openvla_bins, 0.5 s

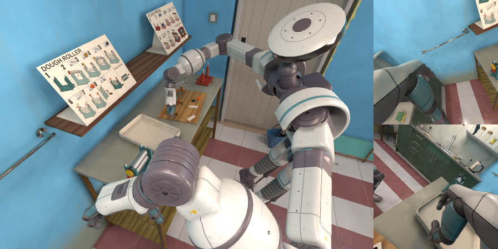R -93 -72 1358, -1 75 66, -12 66 -74, 20, tips 24 30 133, 25 87 135, 8 54 93. L -140 225 499, -1 74 67, 100 1 -1, 119, tips 21 14 152, 30 -130 154, 6 -130 154. Base. Camera 1796, 0 -75 -67

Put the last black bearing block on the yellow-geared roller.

167 85 205 127 116 117 43 128 128 128 128 128 128 128 128 128 128 128 128 128 128 128 255 128 128 128 128 128 128 128 128 128 128 128 128
